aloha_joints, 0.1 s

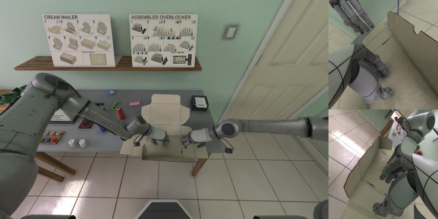R joints 54 70 -89 113 -77 21 125, 435 -156 840, 10 9 -99, 8 99 9, 56, tips 13 15 134, 25 86 135, 6 88 135, -11 89 132. L joints 79 41 -124 107 -4 -7 66, 482 27 779, 10 -1 -99, 1 100 -1, 30, tips 15 -27 134, 24 -72 135, 6 -75 135, -11 -75 131. Torso joints 747. Base. Head 0 46. Camera 133 -1 1447, 69 0 -72, 0 -100 0
[1.371, 0.723, -2.169, 1.859, -0.063, -0.124, 1.159, 0.29, 0.015, -0.027, 0.134, 0.024, -0.072, 0.135, 0.006, -0.075, 0.135, -0.011, -0.075, 0.131, 0.947, 1.214, -1.548, 1.964, -1.345, 0.374, 2.176, 0.54, 0.013, 0.015, 0.134, 0.025, 0.086, 0.135, 0.006, 0.088, 0.135, -0.011, 0.089, 0.132, 0.747, 0.000, 0.000, 0.000, 0.002, 0.801]

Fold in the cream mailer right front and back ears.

[1.340, 0.720, -2.158, 1.835, -0.073, -0.117, 1.148, 0.14, 0.015, -0.033, 0.132, 0.024, -0.072, 0.135, 0.006, -0.072, 0.134, -0.012, -0.075, 0.131, 0.676, 1.316, -1.382, 2.061, -1.066, 0.382, 1.821, 0.37, 0.014, 0.024, 0.135, 0.025, 0.075, 0.135, 0.006, 0.077, 0.135, -0.011, 0.078, 0.132, 0.746, 0.000, 0.000, 0.000, 0.002, 0.801]
